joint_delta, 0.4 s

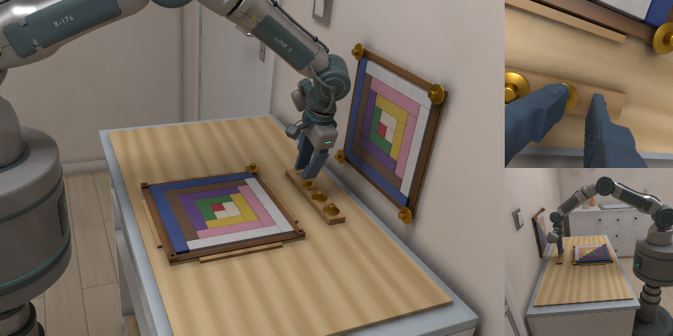R joints 12 58 68 17 58 -21, 708 -77 872, -1 25 -97, 0 97 25, 22. Torso joints 200. Base. Camera 171 -997 1446, 35 80 -49, 93 -37 6

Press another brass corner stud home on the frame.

R506518467496512499500 B500500500
